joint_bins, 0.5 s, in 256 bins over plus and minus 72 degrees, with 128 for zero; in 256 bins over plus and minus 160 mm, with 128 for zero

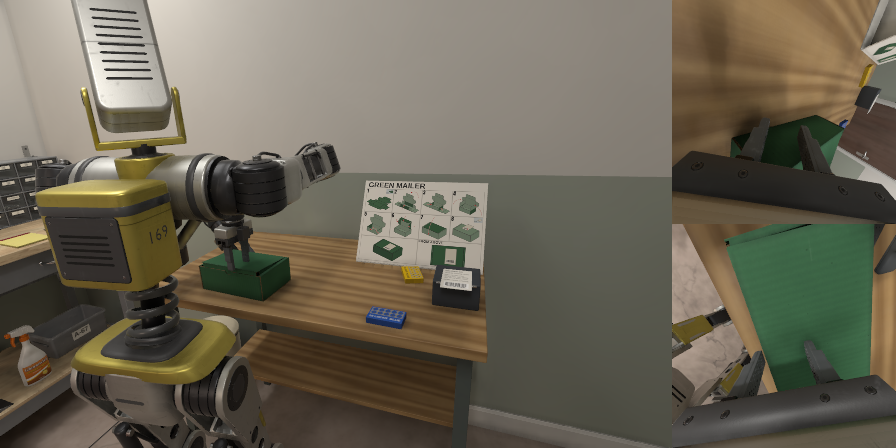R joints 92 11 -107 104 87 -73 17, 352 17 101, 1 0 -100, 97 -23 1, 55. L joints 75 27 -103 56 140 -61 -6, 516 76 51, -16 -69 -70, -16 -69 71, 40. Torso joints 459. Base. Camera -550 -502 519, 93 22 -30, 22 -98 -5

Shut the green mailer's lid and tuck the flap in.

127 129 128 128 127 128 126 129 128 128 128 128 128 128 128 93 128 128 128 128
